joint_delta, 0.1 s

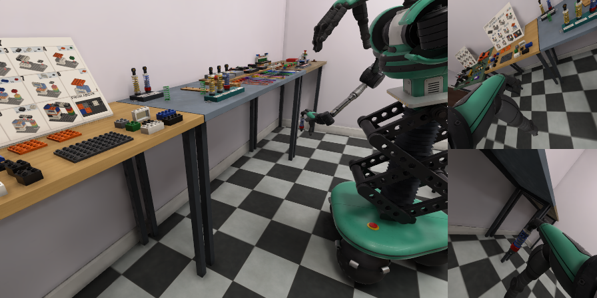R joints 8 45 -45 92 -39 -90 127, 393 -427 529, 28 -50 -82, 34 -75 57, 96, tips 16 -36 106, 21 130 107, 4 131 109, -12 131 104, -31 124 85. L joints 83 127 -43 130 105 -69 24, 361 432 1021, -1 0 -100, -98 -19 1, 96, tips 15 12 123, 21 -106 124, 4 -106 125, -13 -107 122, -28 -104 102. Torso joints 147. Base. Camera 449 1136 1042, 28 -87 -41, -96 -29 -3

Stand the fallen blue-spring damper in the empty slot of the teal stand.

R480561494562488540490500t500500500i489502497m510497501r500500500l500501499 B500500500
